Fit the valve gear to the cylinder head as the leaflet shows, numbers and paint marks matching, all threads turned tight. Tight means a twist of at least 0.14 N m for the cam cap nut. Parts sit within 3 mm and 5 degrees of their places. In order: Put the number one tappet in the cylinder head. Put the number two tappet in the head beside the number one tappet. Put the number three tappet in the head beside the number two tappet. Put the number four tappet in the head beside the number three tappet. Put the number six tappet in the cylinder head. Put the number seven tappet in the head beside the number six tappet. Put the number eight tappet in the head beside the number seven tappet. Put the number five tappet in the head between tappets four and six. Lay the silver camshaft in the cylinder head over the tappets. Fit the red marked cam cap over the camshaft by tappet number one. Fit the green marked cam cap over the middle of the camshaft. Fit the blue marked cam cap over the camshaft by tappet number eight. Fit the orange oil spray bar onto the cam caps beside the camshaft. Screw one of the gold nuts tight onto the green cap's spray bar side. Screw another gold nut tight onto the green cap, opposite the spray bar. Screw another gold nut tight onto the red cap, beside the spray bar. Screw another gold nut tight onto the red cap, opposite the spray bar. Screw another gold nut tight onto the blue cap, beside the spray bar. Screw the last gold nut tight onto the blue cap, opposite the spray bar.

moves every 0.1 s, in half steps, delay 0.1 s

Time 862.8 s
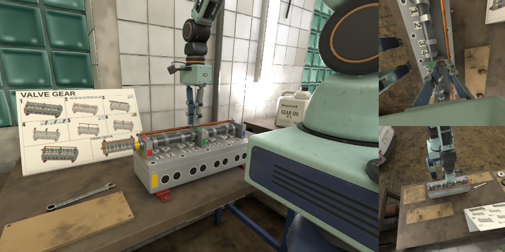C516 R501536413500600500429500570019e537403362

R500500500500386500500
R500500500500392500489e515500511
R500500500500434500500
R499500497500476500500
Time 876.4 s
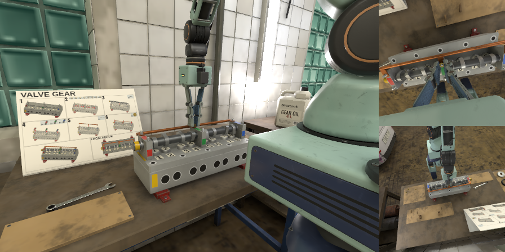C516 R501536413500600500587500549012e528405355

R500500500500610500500
R500500500500608500500
R500500500498606499500
R500500500498598499500e469514481
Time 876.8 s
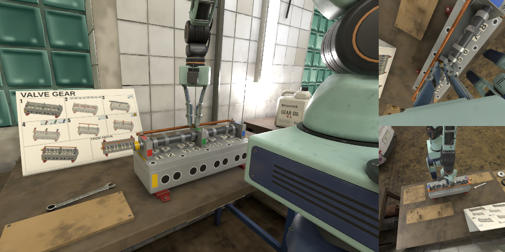C516 R501536413500600500595500470012e522406352

R500500500500586500500
R500500500501574498500
R500500500501564498500
R500500500500552500500
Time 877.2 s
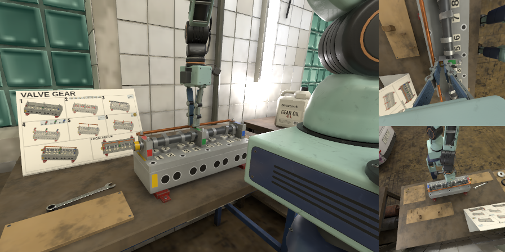C516 R501536413500600500560500420012e516409348

R500500500500540500500
R500500500500530500500
R500500500500522500500
R500500500500512500500
